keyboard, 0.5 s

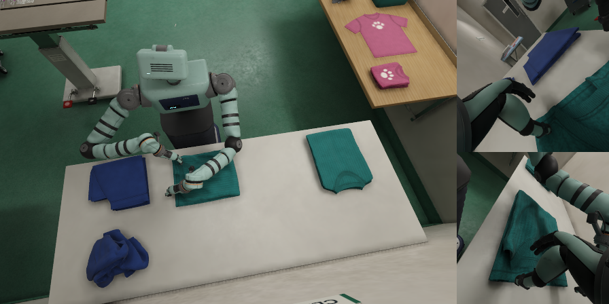R -290 1067 385, -5 100 -1, 95 5 -32, 54, tips 13 6 104, 17 73 105, 3 73 105. L -263 1071 216, -8 100 -2, 97 8 24, 57, tips 13 -5 104, 18 -74 105, 3 -74 105. Base. Camera 1147, 0 93 37, 100 0 0

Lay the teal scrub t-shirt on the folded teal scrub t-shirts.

R> d35 f3 w5 e16 l2 z2 L> d12 f6 w2 i1 e2 l4 z3
